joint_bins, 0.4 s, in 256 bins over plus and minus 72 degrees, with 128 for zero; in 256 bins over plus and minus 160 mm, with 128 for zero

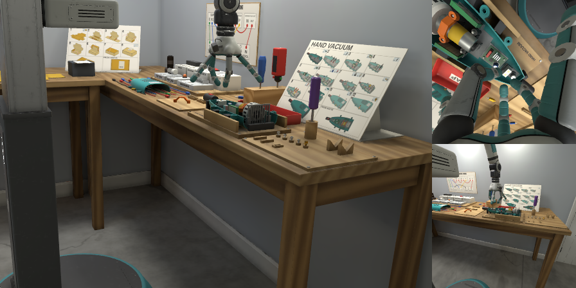R joints 15 38 116 0 26 -93, 508 -118 977, 0 0 -100, 20 98 0, 25, tips 0 -20 146, 113 -37 129, 12 16 147, -12 16 147, -113 -37 129. Torso joints 856. Base. Camera -216 -1405 1179, 46 84 -27, 88 -47 4

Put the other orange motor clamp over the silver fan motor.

104 126 135 127 123 174 41 128 128 128 128 128 128 128 128 128 128 128 128 128 128 128 128 128 128 128
